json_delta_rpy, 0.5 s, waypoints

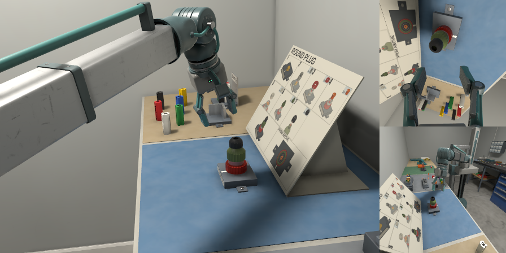R 744 -600 1054, 28 -24 -93, -17 94 -29, 60. Camera -78 -467 1348, 93 -7 -36, -10 -99 -6

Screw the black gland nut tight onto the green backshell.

{"arm": {"position": {"x": 0.2, "y": 2.1, "z": -0.2}, "rotation": {"roll": -0.6, "pitch": -0.4, "yaw": 0.9}}}
